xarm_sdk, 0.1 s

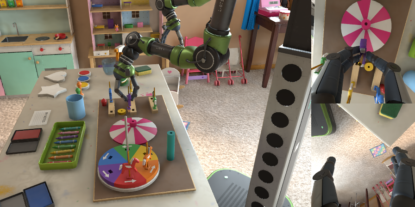R 651 -240 176, 2 0 -100, 100 0 2, 126, tips 0 -75 146, 12 74 147, -12 74 147. L 447 333 124, -31 15 -94, 59 81 -7, 6, tips 0 12 144, 12 -12 146, -12 -10 147. Base. Camera -336 1076 707, 56 -66 -50, -76 -65 0
right.set_servo_cartesian([650.9, -240.0, 175.8, 179.0, 0.1, 90.0])
right.set_gripper_position(850)
right.move_thumb(0.0, -74.8, 145.6)
right.move_index(11.5, 73.6, 146.7)
right.move_middle(-11.5, 73.6, 146.7)
left.set_servo_cartesian([447.4, 333.2, 123.9, -175.9, -19.4, 142.5])
left.set_gripper_position(42)
left.move_thumb(0.0, 12.3, 143.9)
left.move_index(11.5, -11.7, 145.6)
left.move_middle(-11.5, -10.2, 146.5)
base.move(0.0, 0.0, 0.0)

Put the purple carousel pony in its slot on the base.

right.set_servo_cartesian([650.7, -239.7, 176.0, 179.0, 0.1, 90.0])
left.set_servo_cartesian([414.1, 392.7, 127.3, -175.5, -19.8, 147.4])
left.set_gripper_position(0)
left.move_thumb(0.0, -6.2, 134.9)
left.move_index(11.5, 2.0, 140.0)
left.move_middle(-11.5, 6.4, 139.4)
base.move(-0.1, 0.0, 0.0)
